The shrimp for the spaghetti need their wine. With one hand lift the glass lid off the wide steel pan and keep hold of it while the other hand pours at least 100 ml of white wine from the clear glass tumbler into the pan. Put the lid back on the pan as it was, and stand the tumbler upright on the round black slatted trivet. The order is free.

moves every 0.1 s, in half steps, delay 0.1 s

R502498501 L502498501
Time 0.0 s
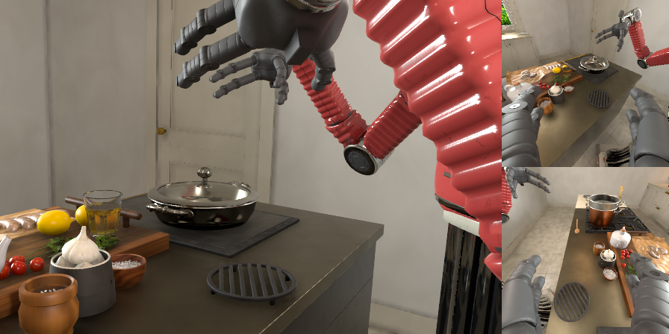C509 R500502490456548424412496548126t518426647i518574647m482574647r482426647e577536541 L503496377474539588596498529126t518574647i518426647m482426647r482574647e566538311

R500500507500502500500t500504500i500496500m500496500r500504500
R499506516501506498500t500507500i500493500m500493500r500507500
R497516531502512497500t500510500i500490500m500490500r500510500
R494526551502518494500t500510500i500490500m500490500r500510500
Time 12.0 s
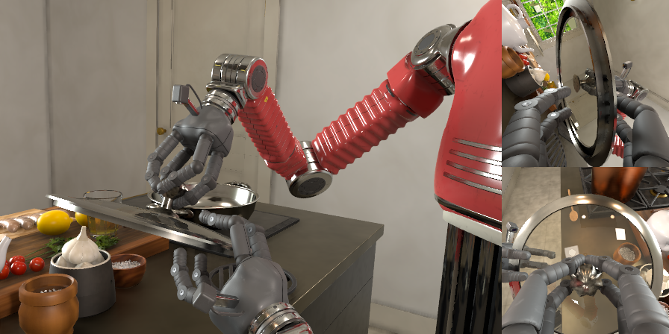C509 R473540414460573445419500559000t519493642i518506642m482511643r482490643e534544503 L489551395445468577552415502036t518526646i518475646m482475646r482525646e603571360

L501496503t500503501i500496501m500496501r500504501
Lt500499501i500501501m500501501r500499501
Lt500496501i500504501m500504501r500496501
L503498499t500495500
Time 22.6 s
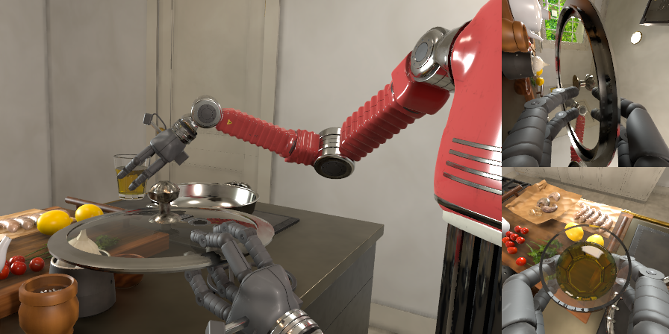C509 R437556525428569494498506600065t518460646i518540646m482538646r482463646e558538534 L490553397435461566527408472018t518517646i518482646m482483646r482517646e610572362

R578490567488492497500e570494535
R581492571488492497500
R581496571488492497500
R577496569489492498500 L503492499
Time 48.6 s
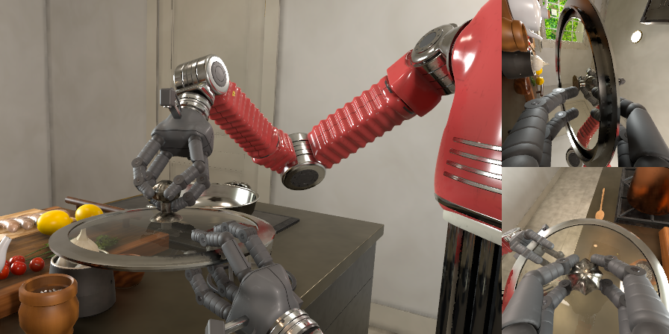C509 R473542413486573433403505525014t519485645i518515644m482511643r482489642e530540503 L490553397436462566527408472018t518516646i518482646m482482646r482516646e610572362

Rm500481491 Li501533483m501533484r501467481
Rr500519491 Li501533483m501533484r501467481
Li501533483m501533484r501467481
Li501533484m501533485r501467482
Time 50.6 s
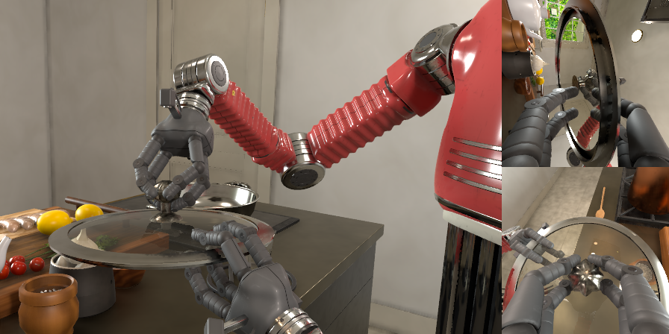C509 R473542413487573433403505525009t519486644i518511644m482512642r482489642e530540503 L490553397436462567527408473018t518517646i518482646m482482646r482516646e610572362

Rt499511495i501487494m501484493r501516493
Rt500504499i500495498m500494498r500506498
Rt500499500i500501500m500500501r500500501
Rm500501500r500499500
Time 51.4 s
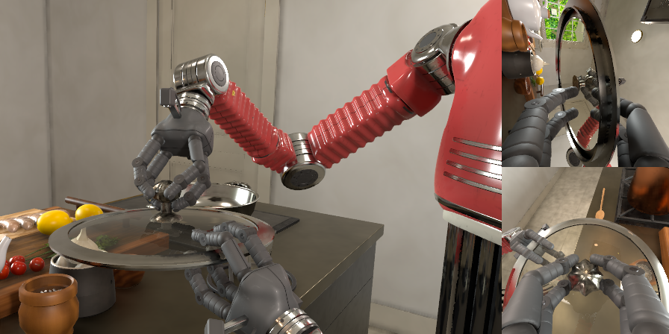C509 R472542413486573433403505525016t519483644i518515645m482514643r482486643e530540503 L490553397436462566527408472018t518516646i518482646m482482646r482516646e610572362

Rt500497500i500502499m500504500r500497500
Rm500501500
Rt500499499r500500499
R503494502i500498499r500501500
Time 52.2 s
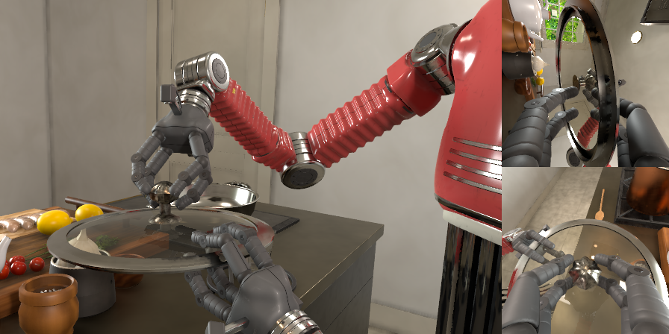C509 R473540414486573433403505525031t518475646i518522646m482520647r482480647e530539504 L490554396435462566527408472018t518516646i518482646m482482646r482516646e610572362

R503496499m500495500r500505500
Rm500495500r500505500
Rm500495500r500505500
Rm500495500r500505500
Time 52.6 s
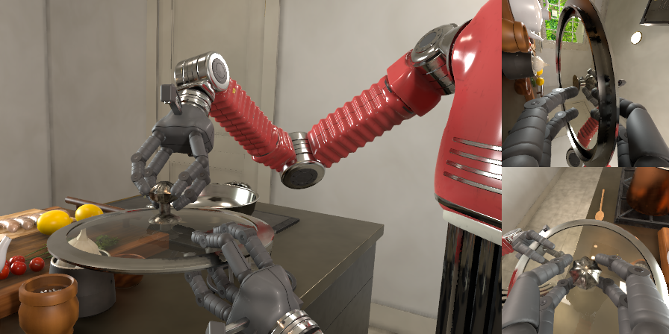C509 R473540414486573433403505525032t519474647i518522646m482515647r482485647e530539504 L490554396435462566527408472018t518516646i518482646m482482646r482516646e610572362

Rm500495500r500505500
Rm500494500r500506500
Rm500500499r500506500
Rt500501500m500498499r500502499 Lt501475486i500533484r500468482
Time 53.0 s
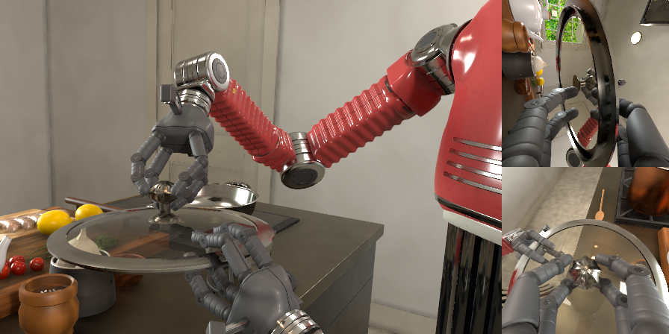C509 R473540414486573433403505525032t519474647i518522647m482512648r482489648e530539504 L490553396435461566527408472018t518516646i518482646m482482646r482516646e610572362

Rt500509497i500488496m500487494r500513494
Rt500518494i500476491m500475488r500524487
Rt500522491i500467485m500467481r500532480
Rt500513496i500477491m500476487r500525486 L502494501503500502500
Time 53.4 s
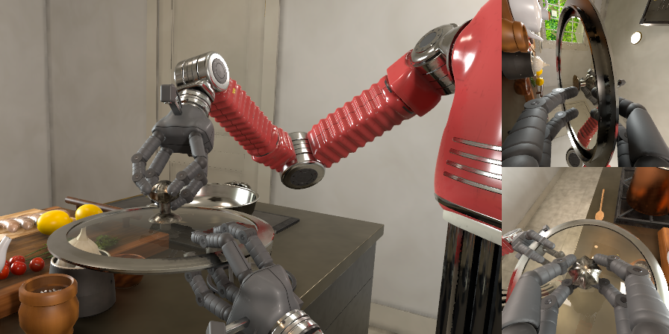C509 R473540414486573433403505525021t519482645i518518646m482509646r482490647e530539504 L490553396435461566527408472018t518516646i518482646m482482646r482516646e610572362

Rt499512495i500477490m500474485r500527484
Rt499513494i500475488m500471483r500530481
Rt499515493i500472486m500469481r500533479
hold
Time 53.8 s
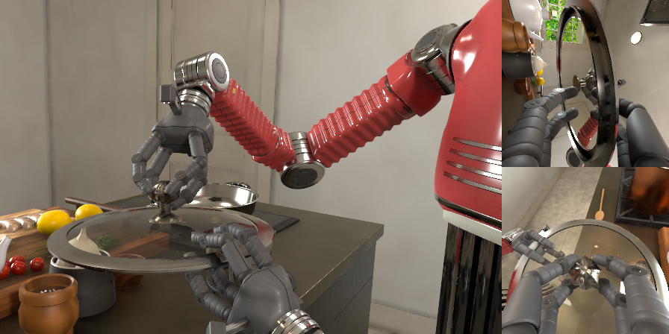C509 R473540414486573433403505525020t519482645i518518645m482509646r482490647e530539504 L490554396435462566527408472018t518516646i518482646m482482646r482516646e610572362

Rt499510496i500479491m500475486r500525486
Rt499508497i500481492m500477487r500523487
Rr500525486
Rt499510496i500479491m500475486r500526485
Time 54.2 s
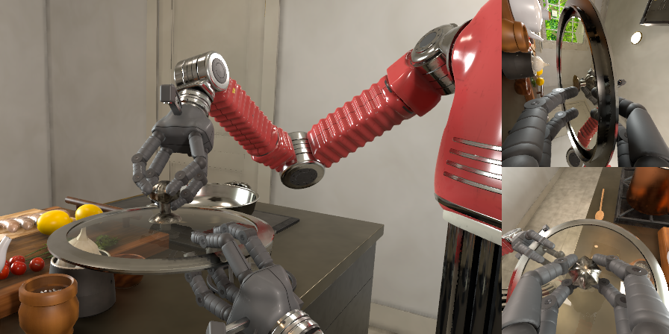C509 R473540414486573433403505525021t519482645i518518645m482509646r482490647e530539504 L490554396435462566527408472018t518516646i518482646m482482646r482516646e610572362

Rt499512495i500476489m500473484r500529482
Rt499514494i500473487m500470482r500532480
Rt499515494i500472487m500469481r500533479
Ri500472486
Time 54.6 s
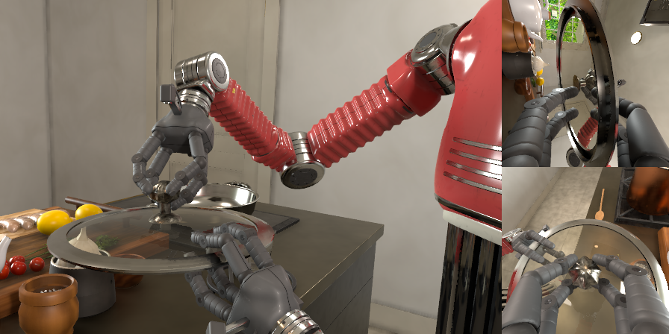C509 R473540414486573433403505525020t519482645i518518645m482509646r482490647e530539504 L490554396435462566527408472018t518516646i518482646m482482646r482516646e610572362

Rr500532480
hold
hold
hold
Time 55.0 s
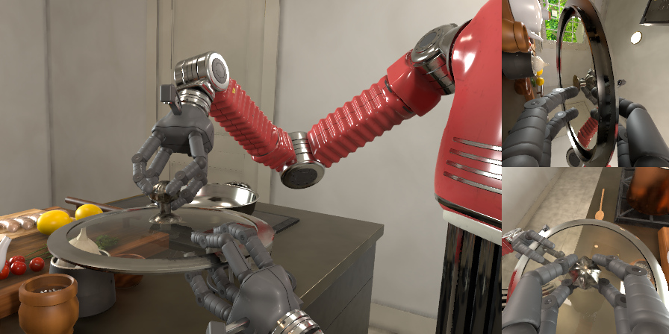C509 R473540414486573433403505525020t519482645i518518645m482509646r482490647e530539504 L490554396435462566527408472018t518516646i518482646m482482646r482516646e610572362

hold
hold
hold
hold
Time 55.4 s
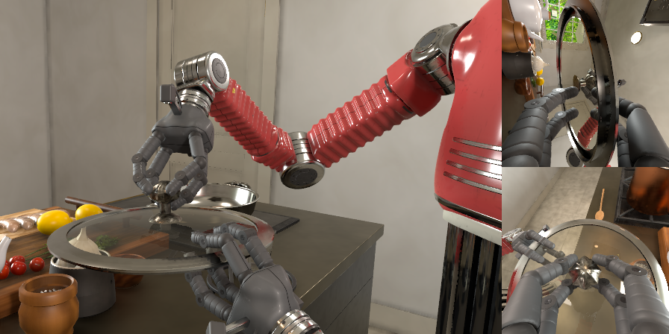C509 R473540414486573433403505525020t519482645i518518645m482509646r482490647e530539504 L490554396435462566527408472018t518516646i518482646m482482646r482516646e610572362

Ri501472487m501468480r501532480
hold
hold
hold
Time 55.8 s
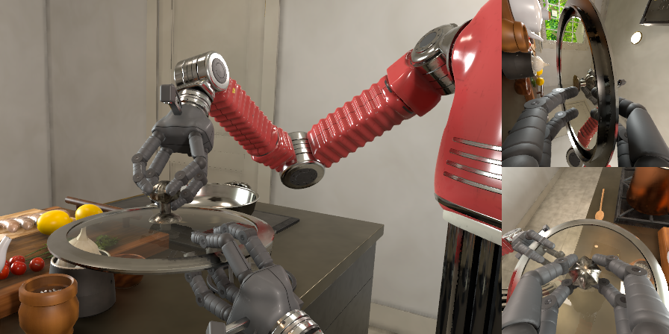C509 R473540414486573433403505525020t519482645i518518645m482509646r482490647e530539504 L490554396435462566527408472018t518516646i518482646m482482646r482516646e610572362

hold
hold
hold
hold
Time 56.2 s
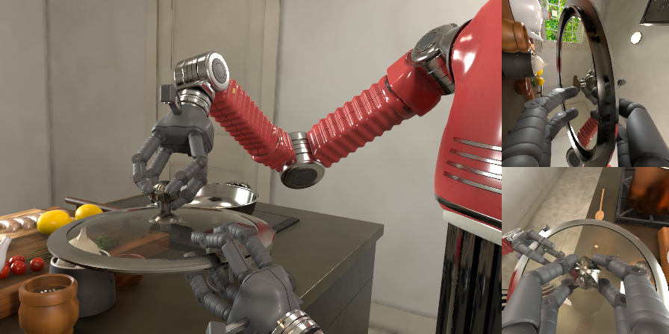C509 R473540414486573433403505525020t519482645i518518645m482509646r482490647e530539504 L490554396435462566527408472018t518516646i518482646m482482646r482516646e610572362

hold
hold
hold
hold
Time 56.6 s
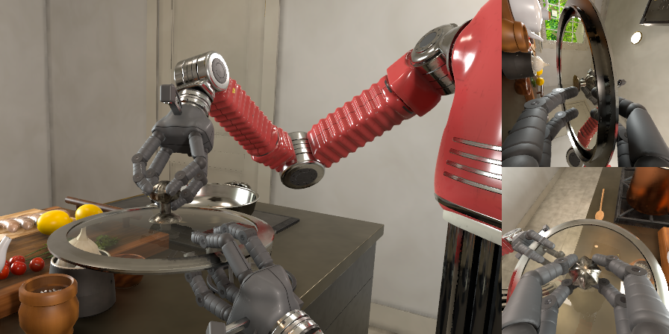C509 R473540414486573433403505525020t519482645i518518645m482509646r482490647e530539504 L490554396435462566527408472018t518516646i518482646m482482646r482516646e610572362

Rt499514494i501473487m501468480r501532479
hold
hold
hold
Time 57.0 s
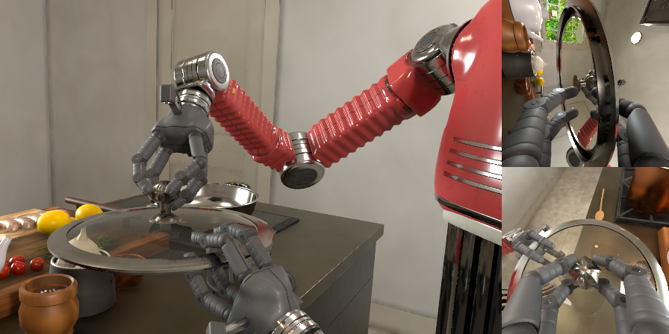C509 R473540414486573433403505525020t519482645i518518645m482509646r482490647e530539504 L490554396435462566527408472018t518516646i518482646m482482646r482516646e610572362

hold
hold
Ri501473487m501468480r501533479
hold
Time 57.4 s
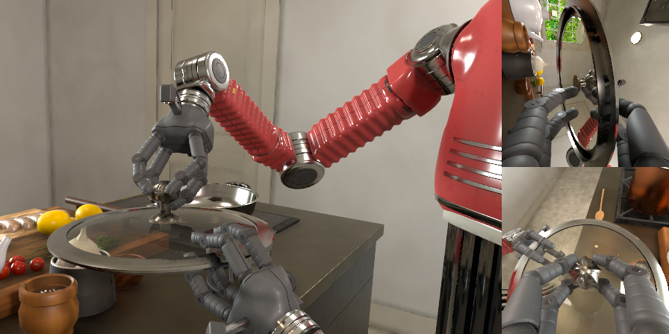C509 R473540414486573433403505525020t519482645i518518645m482509646r482490647e530539504 L490554396435462566527408472018t518516646i518482646m482482646r482516646e610572362

Ri501473487m501468480r501533479
Ri501473487m501468480r501533479
Ri501473487m501468480r501533479
Rt499514495i501473487m501468480r501533479
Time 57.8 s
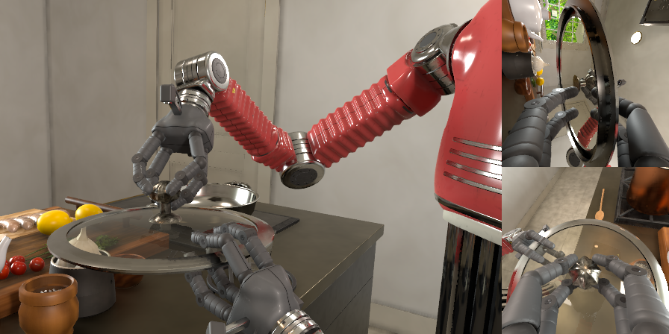C509 R473540414486573433403505525020t519482645i518518645m482509646r482490647e530539504 L490554396435462566527408472018t518516646i518482646m482482646r482516646e610572362

Ri501473487m501468480r501533479
Ri501473487m501468480r501533479
Ri502473487m501468479r501533478
Ri502473487m501468479r501533478
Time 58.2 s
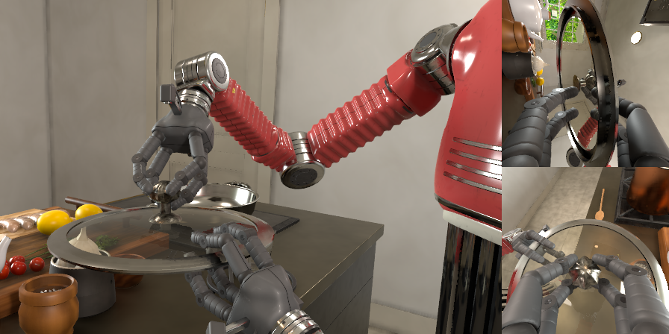C509 R473540414486573433403505525020t519482645i518518645m482509646r482490647e530539504 L490554396435462566527408472018t518516646i518482646m482482646r482516646e610572362

Ri502473487m501468479r501533478
Ri502473487m501468479r501533478
Ri502473487m502468479r502533478
Ri502473487m502468479r502533478
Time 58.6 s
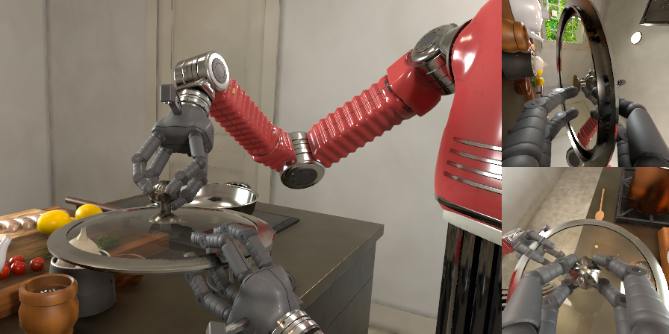C509 R473540414486573433403505525020t519482645i518518645m482509646r482490647e530539504 L490554396435462566527408472018t518516646i518482646m482482646r482516646e610572362

Ri502473487m502468479r502533478
Ri502473487m502468479r502533478
Ri502473487m502468479r502533478
Ri502473487m502468479r502533478
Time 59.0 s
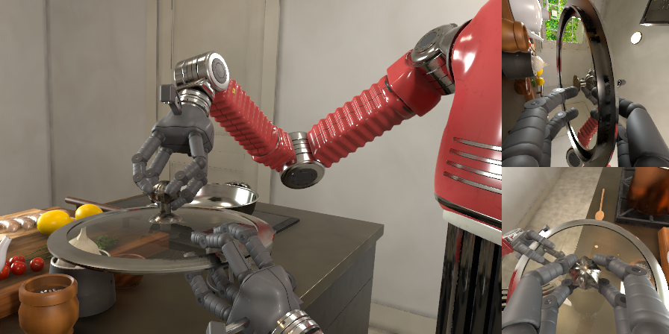C509 R473540414486573433403505525020t519482645i518518645m482509646r482490647e530539504 L490554396435462566527408472018t518516646i518482646m482482646r482516646e610572362

Ri502473487m502468479r502533478
Ri502473487m502468479r502533478 Li500534483r500468483
Ri502473487m502468479r502533478
Ri502473487m502468479r502533478
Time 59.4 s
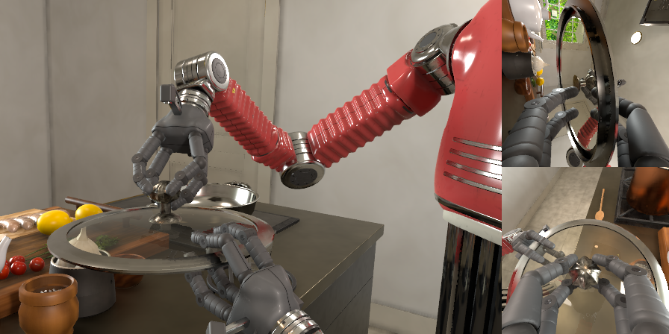C509 R473540414486573433403505525020t519482645i518518645m482509646r482490647e530539504 L490554396435462566527408472018t518516646i518482646m482482646r482516646e610572362

Ri502473487m502468479r502533478
Ri502473487m502468479r502533478
Ri502473487m502468479r502533478
Rt498513495i502473487m502468479r502533478
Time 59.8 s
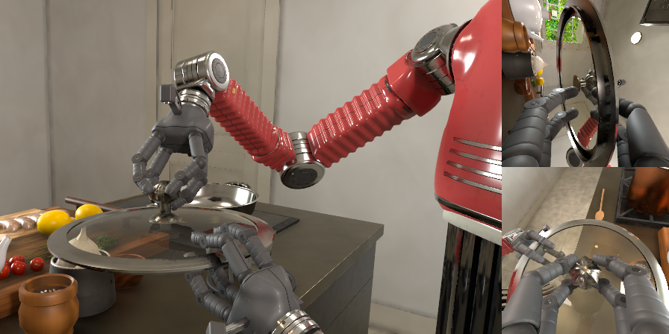C509 R473540414486573433403505525020t519482645i518518645m482509646r482490647e530539504 L490554396435462566527408472018t518516646i518482646m482482646r482516646e610572362

Ri502473487m502468479r502533478
Ri502473487m502468479r502533477
Ri502473488m502468480r502533478
Ri502473488m502468480r502533478
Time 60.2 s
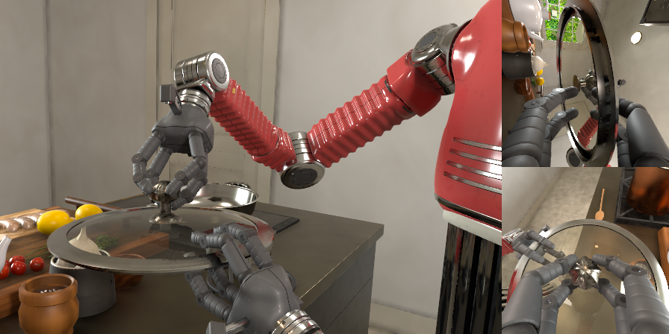C509 R473540414486573433403505525020t519482645i518518645m482509646r482490647e530539504 L490554396435462566527408472018t518516646i518482646m482482646r482516646e610572362

Ri502473488m502468480r502533478
Ri502473487m502468479r502533477
Ri502473487m502468479r502533477
Ri502473487m502468479r502533477
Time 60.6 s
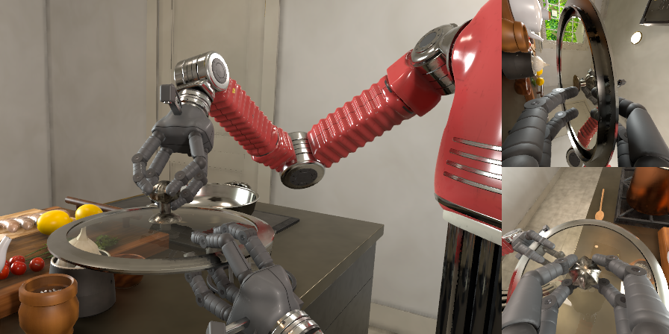C509 R473540414486573433403505525020t519482645i518518646m482509646r482490647e530539504 L490554396435462566527408472018t518516646i518482646m482482646r482516646e610572362

Ri502473487m502468479r502534477
Ri502473487m502468479r502534477
Ri502473487m502468479r502534477
Ri502473487m502468479r502534477
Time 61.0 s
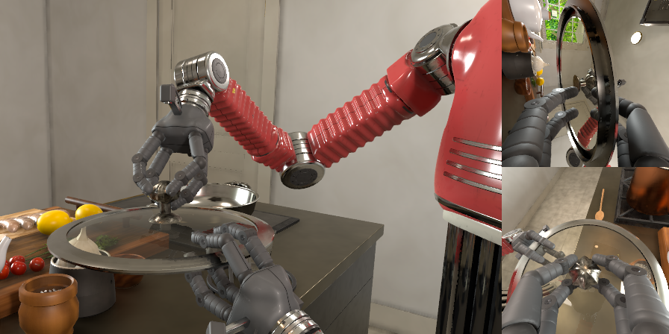C509 R473540414486573433403505525020t519482645i518518646m482509646r482490647e530539504 L490554396435462566527408472018t518516646i518482646m482482646r482516646e610572362

Ri502473487m502468479r502534477
Ri502473487m502468479r502534477
Ri502473487m502468479r502534477
Ri502473487m502468479r502534477
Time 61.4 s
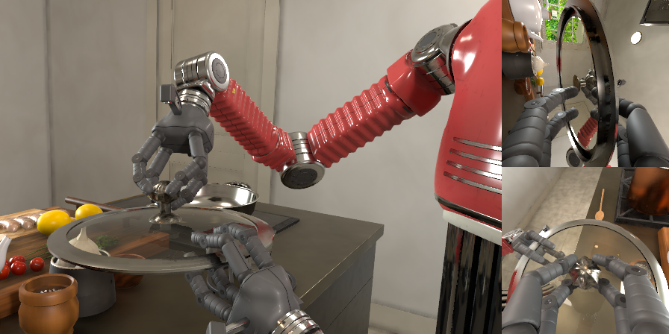C509 R473540414486573433403505525020t519482645i518518646m482509646r482490647e530539504 L490554396435462566527408472018t518516646i518482646m482482646r482516646e610572362

Ri502473487m502468479r502534477
Ri502473487m502468479r502534477
Ri502473487m502468479r502534477
Ri502473487m502468479r502534477
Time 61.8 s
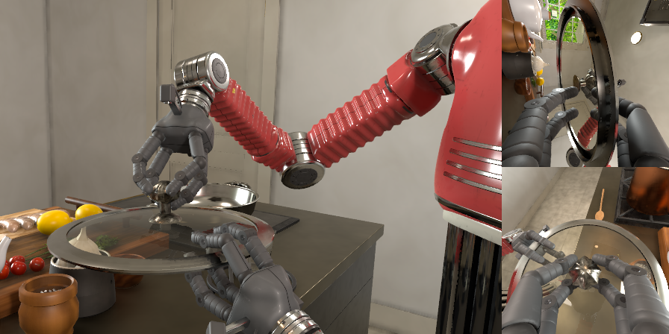C509 R473540414486573433403505525020t519482645i518518646m482509646r482490647e530539504 L490554396435462566527408472018t518516646i518482646m482482646r482516646e610572362

Ri502474487m502468479r502534477
Ri502474487m502468479r502534477
Ri502474487m502468479r502534477
Ri502474488m502468479r502534477
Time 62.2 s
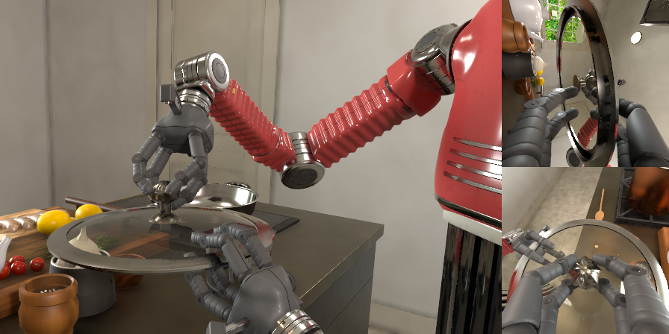C509 R473540414486573433403505525020t519482645i518518645m482509646r482490647e530539504 L490554396435462566527408472018t518516646i518482646m482482646r482516646e610572362

Ri502474488m502468479r502534477
Ri502474488m502468479r502534477
Ri502474488m502468479r502534477
Ri502474488m502468479r502534477
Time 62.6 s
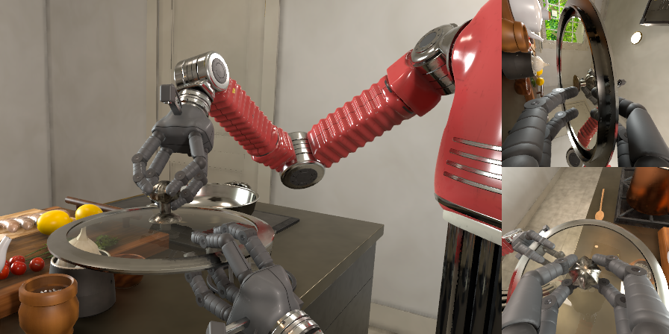C509 R473540414486573433403505525020t519482645i518518646m482509646r482490647e530539504 L490554396435462566527408472018t518516646i518482646m482482646r482516646e610572362

Ri502474488m502468479r502534477
Ri502474488m502468479r502534477
Ri502474488m502468479r502534477 Lt500485493i500522491m500521492r500480491
Ri502474488m502468479r502534477 Lt500497499i500504499m500504499r500496499
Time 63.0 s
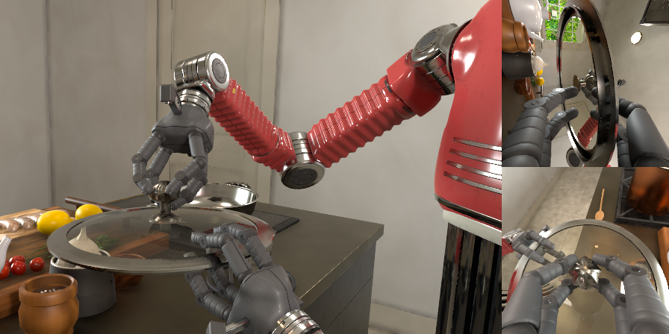C509 R473540414486573433403505525020t519482645i518518646m482509646r482490647e530539504 L490554396435461566527408472018t518516646i518482646m482482646r482516646e610572362

Ri502474488m502468479r502534477 Lt500501500i500499500m500499500r500501500
Ri502474488m502468479r502534477
Ri502474488m502468479r502534477 Lt500501500r500501500
Ri502474488m502468479r502534477 Li500499500m500501500
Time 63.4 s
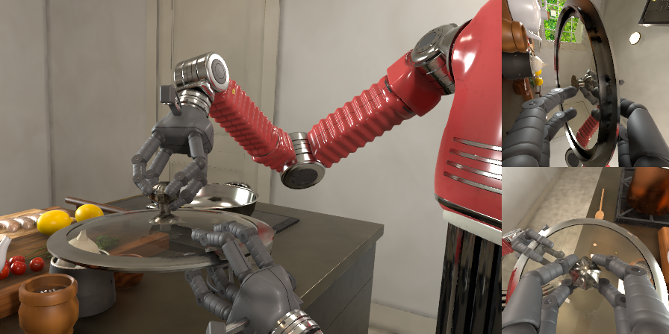C509 R472541414486573433403505525019t519482645i518518645m482509646r482490647e530539504 L490553396435460565527408471023t518518646i518479646m482479646r482518646e610572362

Ri502474488m502468479r502534477 Lt500504500i500497500m500497500r500504500
Ri502474488m502468479r502534477 Lt500508500i500492500m500493500r500509500
Ri502474488m502468479r502534477 Lt500511500i500488500m500488500r500512500
Ri502474488m502468479r502534477 Lt500509500i500488500m500488500r500510500
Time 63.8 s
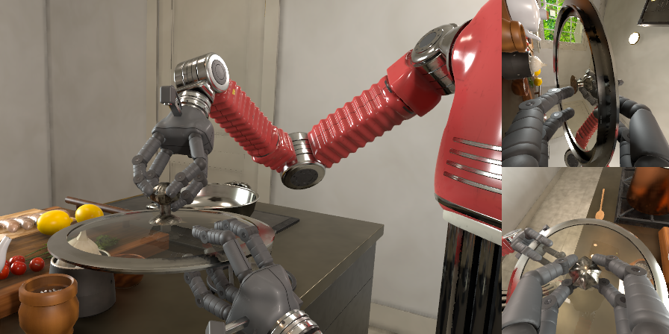C509 R473541413487573433403505525019t519482645i518517645m482509646r482490647e530540504 L490553396436460565528408471037t518526646i518472646m482472646r482525646e610572363

Rt499508497i503481492m502473484r502529482 Li500494500m500490500
Rt499507498i503484494m502476486r502526484 Li500500501m500499500
Ri503484494m502475486r502526484 Li500503500m500503500
Ri503484494m502475485r502526484
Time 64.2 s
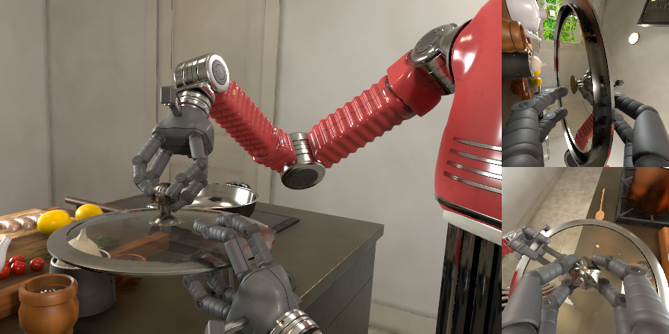C509 R473541413486573433403505525020t519481646i518517646m482509646r482490647e530540504 L490553396435460565528408471047t518531646i518467647m482466646r482531646e610572363

Ri503484493m502475485r502527483 Lm500503500
Ri503484493m502475485r502527483
Ri503484494m502475485r502527484
Ri503484494m502475485r502527484
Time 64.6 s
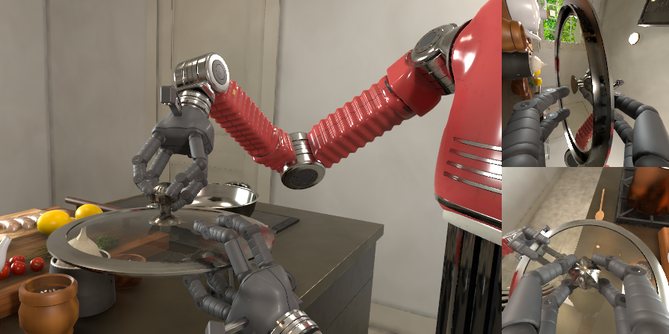C509 R473541413486573433403505525020t519481646i518517646m482509646r482490647e530540504 L490553396435460565528408471046t518531646i518469647m482468646r482531646e610572363

Ri503484494m502475485r502527484
Ri503484494m502475485r502527484
Ri503484493m502475485r502527483
Ri503484493m502475485r502527483
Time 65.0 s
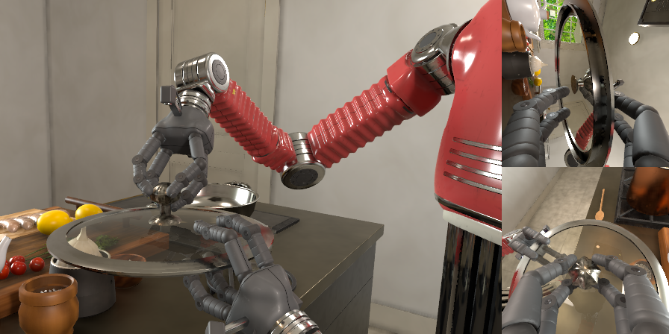C509 R473541413486573433403505525020t519481646i518517646m482509646r482490647e530540504 L490553396435460565528408471046t518531646i518469647m482469646r482531646e610572363

Ri503484494m502475485r502527484
Ri503484494m502475485r502527484
Ri503484494m502475485r502527484
Ri503484494m502475485r502527484
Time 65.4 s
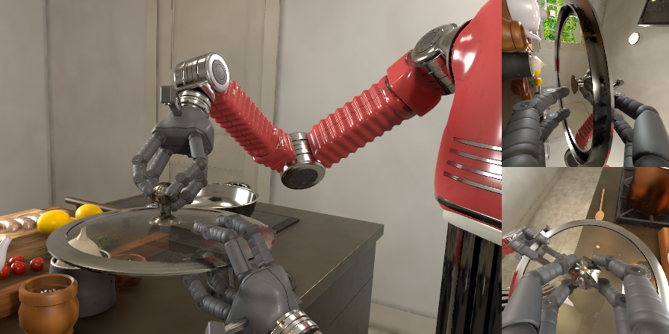C509 R473541413486573433403505525020t519481646i518517646m482509646r482490647e530540504 L490553396435460565528408471046t518531646i518469647m482469646r482531646e610572363

Ri503484494m502475485r502527484
Ri503484493m502475485r502527483
Ri503484493m502475485r502527483
Ri503484493m502475485r502527483
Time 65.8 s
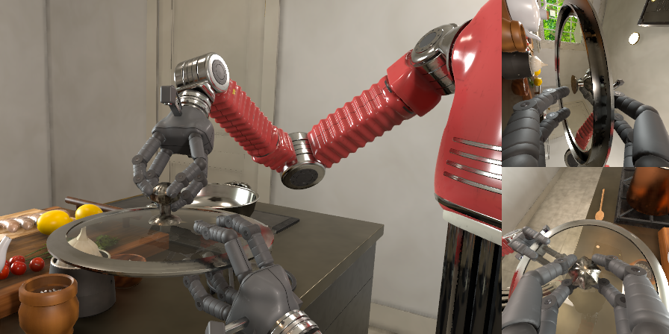C509 R473541413486573433403505525020t519481646i518517646m482509646r482490647e530540504 L490553396435460565528408471046t518531646i518469647m482469646r482531646e610572363

Ri503484494m502475485r502527484
Ri503484494m502475485r502527484
Ri503484494m502475485r502527484
Ri503484494m502475485r502527484
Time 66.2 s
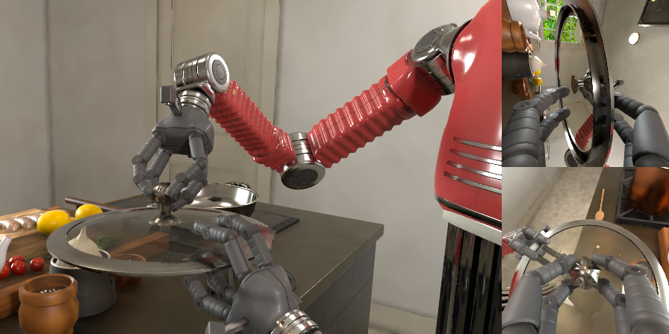C509 R473541413486573433403505525020t519481646i518517646m482509646r482490647e530540504 L490553396435460565528408471046t518531646i518469647m482469646r482531646e610572363

Ri503484494m502475485r502527484
Ri503484494m502475485r502527484
Ri503484493m502475485r502527483
Ri503484493m502475485r502527483
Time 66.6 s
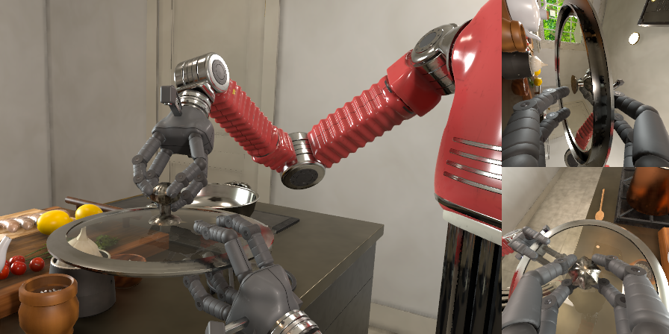C509 R473541413486573433403505525020t519481646i518517646m482509646r482490647e530540504 L490553396435460565528408471046t518531646i518469647m482469646r482531646e610572363

Ri503484494m502475485r502527483
Ri503484494m502475485r502527484
Ri503484494m502475485r502527484
Ri503484494m502475485r502527484
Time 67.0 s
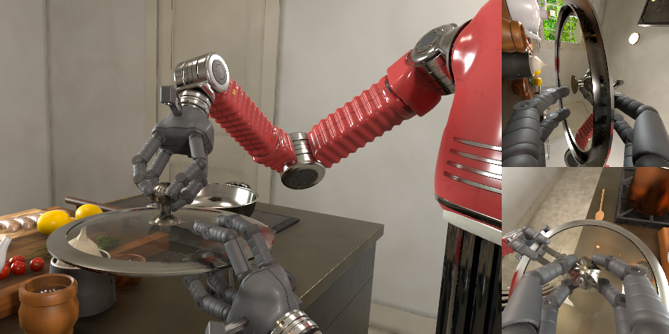C509 R473541413486573433403505525020t519481646i518517646m482509646r482490647e530540504 L490553396435460565528408471046t518531646i518469647m482469646r482531646e610572363

Ri502484494m502475485r502527483
Ri502484494m502475485r502527483
Ri502484494m502475485r502527483
Ri502484494m502475485r502527483
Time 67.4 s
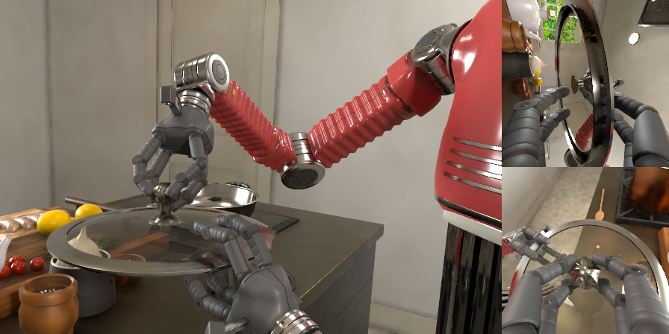C509 R473541413486573433403505525020t519481646i518517646m482509646r482490647e530540504 L490553396435460565528408471046t518531646i518469647m482469646r482531646e610572363

Ri502484494m502475485r502527483
Ri502484494m502475485r502527483
Ri502484494m502475485r502527483
Ri502484494m502475485r502527483
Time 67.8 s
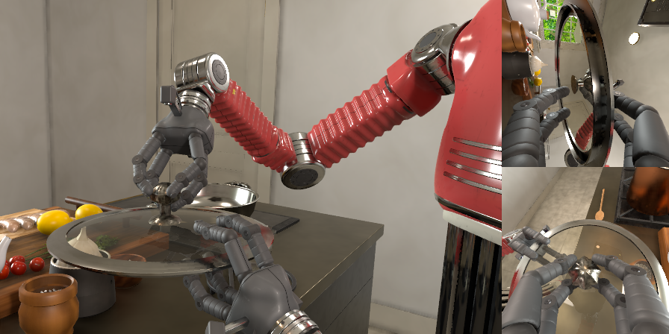C509 R473541413486573433403505525020t519481646i518517646m482509646r482490647e530540504 L490553396435460565528408471046t518531646i518469647m482469646r482531646e610572363

Ri502484494m502475485r502527483
Ri502484494m502475485r502527483
Ri502484494m502475485r502527483
Ri502484494m502475485r502527483
